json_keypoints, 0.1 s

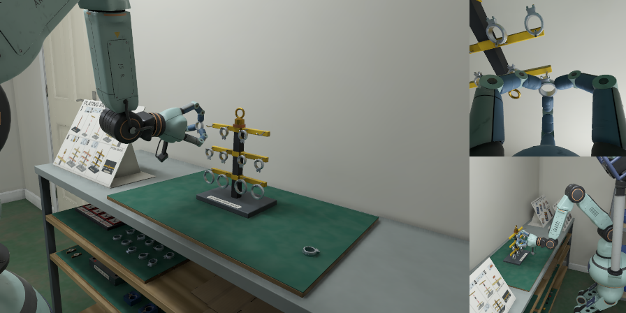R 565 201 233, 100 0 -10, 6 74 67, 23, tips 0 -19 131, 17 10 131, -17 10 131. Base. Camera -63 -444 356, 75 62 -23, 64 -77 4
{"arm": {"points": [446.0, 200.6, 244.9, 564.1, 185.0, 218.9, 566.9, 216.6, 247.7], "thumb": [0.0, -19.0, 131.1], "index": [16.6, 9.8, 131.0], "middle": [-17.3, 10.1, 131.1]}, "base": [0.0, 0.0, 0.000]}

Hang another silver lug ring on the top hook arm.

{"arm": {"points": [462.6, 199.4, 244.0, 581.1, 188.1, 223.0, 583.1, 208.7, 241.8], "thumb": [0.0, -10.9, 126.1], "index": [4.5, 3.7, 122.9], "middle": [-4.4, 3.0, 122.1]}, "base": [-0.1, 0.0, 0.000]}
